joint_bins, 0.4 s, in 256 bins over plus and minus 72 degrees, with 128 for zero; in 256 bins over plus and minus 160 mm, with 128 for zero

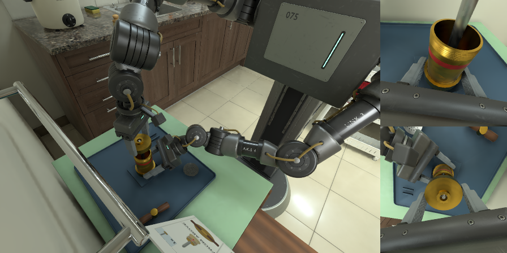R joints 107 13 -127 77 -61 24 -146, 616 -182 161, 0 0 -100, 87 50 0, 68. L joints 41 -11 -81 64 27 -48 -137, 616 -182 31, 83 -33 -45, -37 -93 0, 67. Torso joints 670. Base. Camera 767 173 590, -51 -50 -70, -73 68 4

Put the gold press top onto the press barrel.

126 128 128 128 129 127 128 129 128 128 128 128 128 128 128 127 128 128 128 128
